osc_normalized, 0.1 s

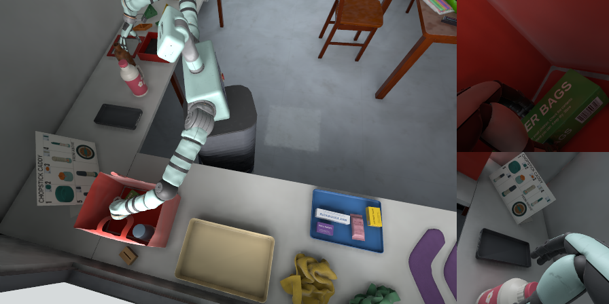R 373 -352 383, 0 0 -100, 84 54 0, 73, tips 13 -4 105, 18 82 106, 4 82 105. L 566 410 26, 0 0 -100, -75 66 0, 40, tips 13 -11 105, 17 -63 106, 3 -64 105. Base. Camera -33 753 1183, 0 -42 -91, -98 16 -7

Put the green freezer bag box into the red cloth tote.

[0.000, 0.000, 0.000, 0.000, 0.000, 0.000, -0.80, 0.000, 0.000, 0.000, 0.000, 0.000, 0.000, 0.000, 0.000, 0.000, 0.000, 0.000, 0.000, 0.000, 0.000, 0.000, -0.05, 0.000, 0.000, 0.000, 0.000, -0.008, 0.001, 0.000, -0.008, 0.001, 0.000, 0.000, 0.000]
